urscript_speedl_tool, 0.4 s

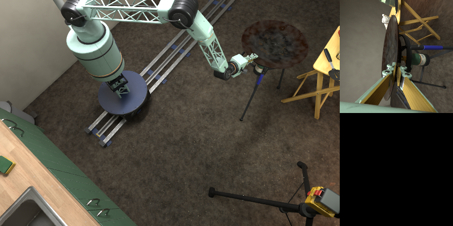R 471 1229 946, 74 35 57, -28 94 -22, 4. Base. Camera 1981, -9 91 40, 100 10 0

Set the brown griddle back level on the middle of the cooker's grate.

speedl(in_tool([0.002, 0.024, 0.006, 0.02, 0.00, 0.00]), a=5)
rq_move(255)
set_base([0.000, 0.000, 0.000])
